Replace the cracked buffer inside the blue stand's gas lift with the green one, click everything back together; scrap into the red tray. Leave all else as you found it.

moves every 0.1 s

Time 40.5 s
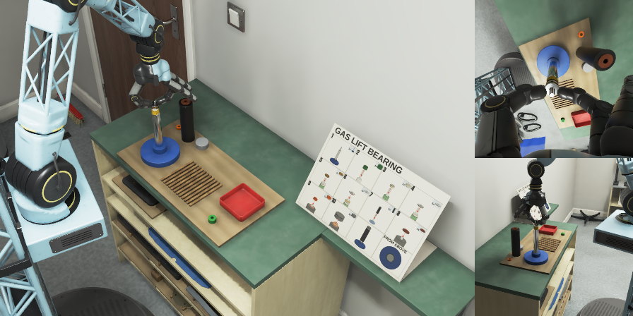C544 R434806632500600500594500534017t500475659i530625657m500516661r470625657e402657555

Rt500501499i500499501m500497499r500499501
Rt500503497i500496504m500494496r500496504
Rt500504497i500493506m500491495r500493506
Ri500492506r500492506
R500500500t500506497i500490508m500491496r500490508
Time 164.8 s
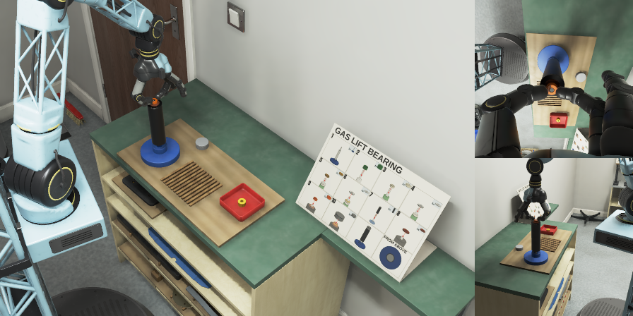C544 R434802633500600500574500567013t500477658i530597676m500513660r470594676e395656556

R500510500
R500511500
R500513499
R500500500
hold
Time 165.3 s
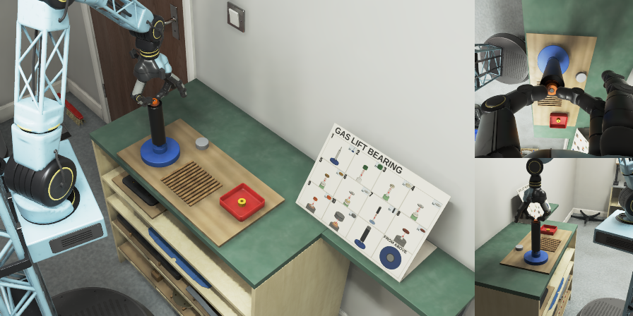C544 R434802633500600500574500567013t500477657i530597676m500514659r470594676e395656556

hold
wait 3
R500500499
R500498499
R500497499
hold
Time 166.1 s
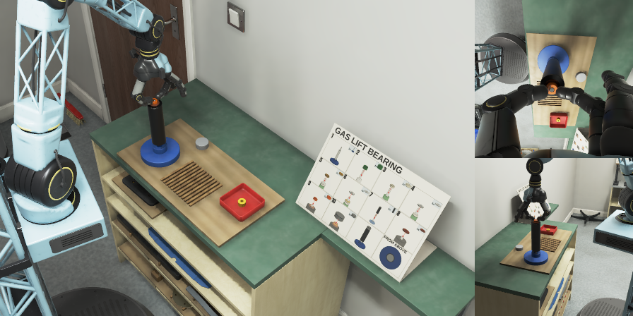C544 R434802633500600500574500567012t500478658i530597676m500514661r470594676e395656556

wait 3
R500500500t500503498m500495497
R500501500t500500499m500499500
Rt500499500m500501500
Rt500499500
R500497499t500498500m500502500
R500493499i500502499m500503500r500502499
R500488500t500495500i500509495m500507500r500510495
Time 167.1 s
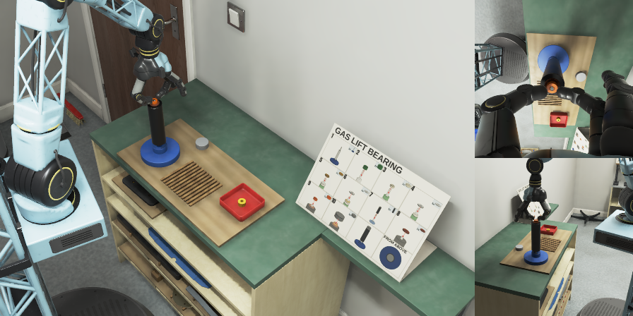C544 R434801633500600500574500567014t500477658i530597676m500515661r470594676e394656555

R501486501t500493500i500516490m500510500r500516492
R507485502t500491501i500520487m500512500r500521488
R515486503t500490500i500516489m500512500r500516490
R529493507t500489504i500512491m500512500r500513490
R541502511t500488510i500508494m500512506r500509493
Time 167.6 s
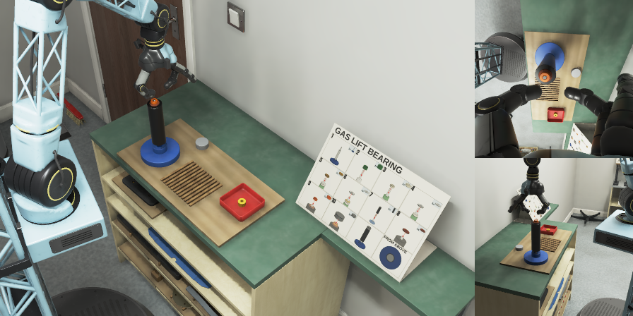C544 R440793635500600500574500567042t500465659i530619662m500530661r470618663e395656554

R546516513t500489512m500511509r500507495
R544527512t500496507i500503497m500507508r500504497
R539536509t500500501
R533543508t500500499
R526548506
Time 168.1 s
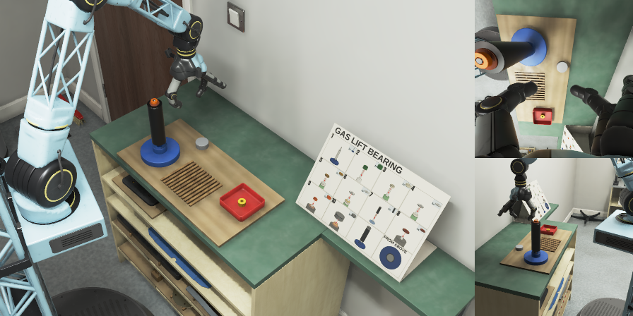C544 R462809641499600499574501567061t500457669i530624657m500541670r470624658e411666569

R519551505t500500498
R513553503t500501498
R509553502t500501499
R506546501
R503537501
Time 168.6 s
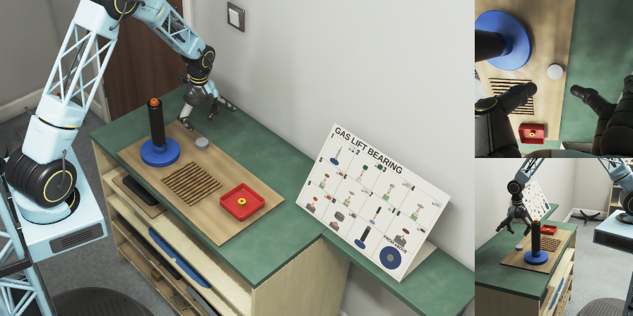C544 R470834643499600499574501567061t500457668i530624657m500541670r470624658e424679584

R500525500
R499516499
R500509499
R500506500
hold
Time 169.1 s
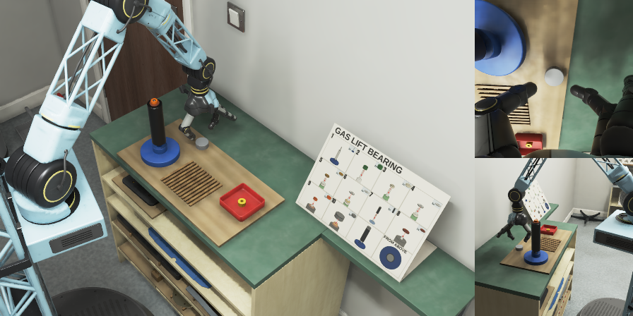C544 R470845643500600500574500567061t500457668i530624657m500541670r470624658e427684587

hold
hold
hold
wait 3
R501516500t500504495m500496495
R501532501t500505493m500495493
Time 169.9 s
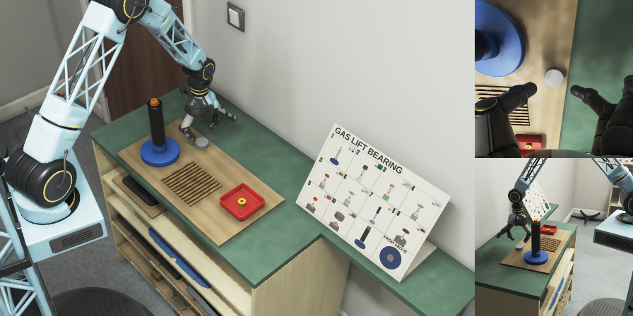C544 R470847643500600500574500567059t500457667i530624657m500540669r470624658e428685589

R501535502t500504493m500495492
R500526501t500502495m500496494
R499516500t500501497m500496496
R500510500t500501498m500496498
Rt500499502m500495500
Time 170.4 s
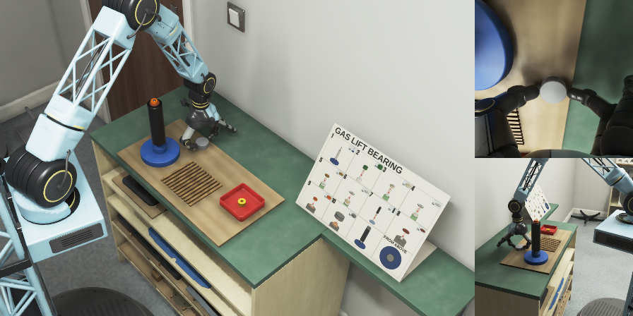C544 R470860644500600500574501567047t500463658i530624657m500533660r470624658e433693595

Rt500496506m500495500
Rt500501502m500498499
Rt500506499i500496504m500495497r500498502
Rt500510496i500493506m500490495r500493505
Rt500510497i500493506m500488495r500490508
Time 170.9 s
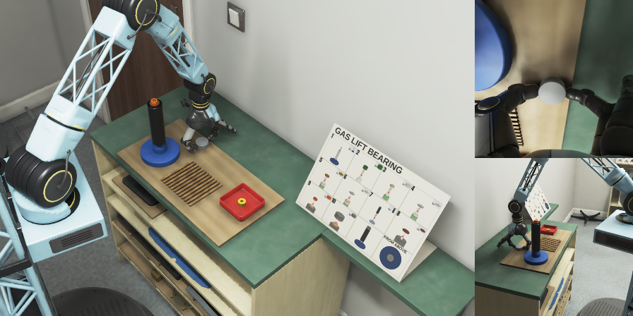C544 R470860644500600500574500567043t500463661i530622659m500529659r470622660e433693595

Rt500509496i500492506m500487496
Rt500509495i500492506r500492506
Ri500492506r500492505
Rt500508496i500492505r500492505
Ri500492505r500492505
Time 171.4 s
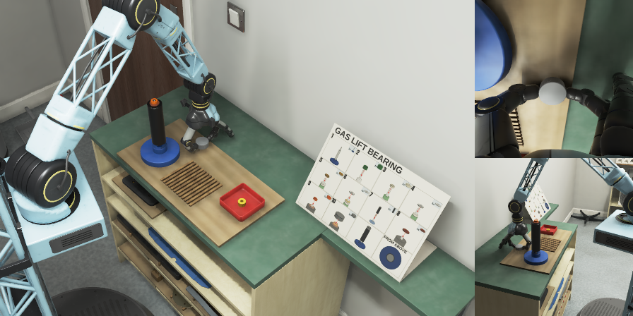C544 R470860644500600500574500567042t500464659i530610668m500529659r470608669e433693595

Ri500492505m500486495r500492505
Ri500492505r500492505
R500497500i500492504r500494503
R500493500
R500487500
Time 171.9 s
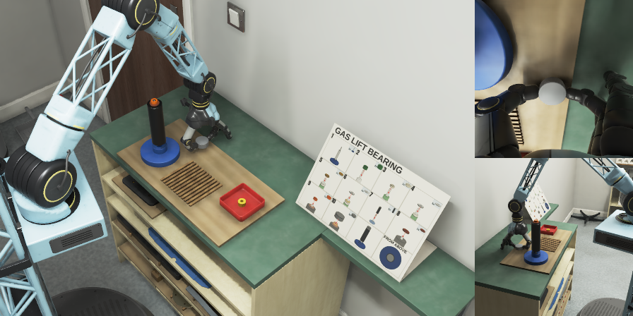C544 R470859644500600500574500567042t500464659i530599675m500529659r470599675e432693594

R499480499i500496501r500498501
R498468499
R498457499
R496450499
R494449498500500500500
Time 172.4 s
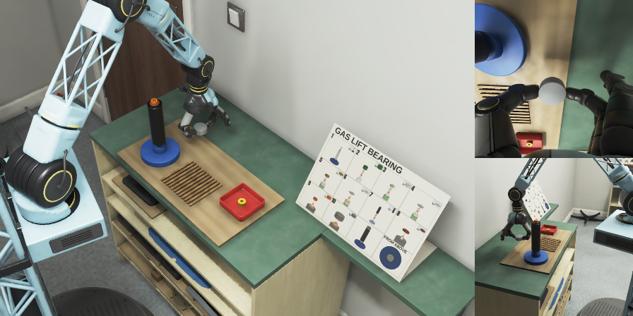C544 R469840643500600500574500567042t500464659i530594676m500529659r470596676e425681585

R492449498
R489449497500500500500
R485450496
R481451495
R477454494500500500500
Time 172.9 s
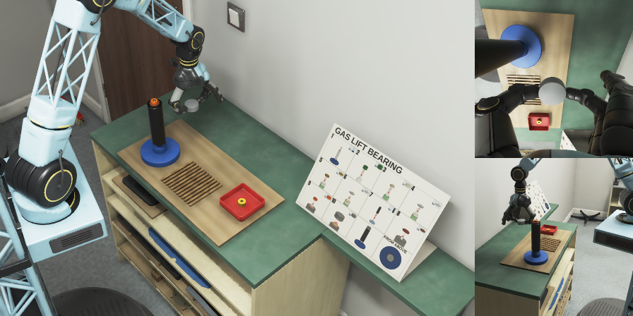C544 R462813641501600501574498567042t500464659i530594676m500529659r470596676e412666570

R473457492
R466463490
R461470489
R458483488t500507498m500486494r500499500
R458494488500499500500
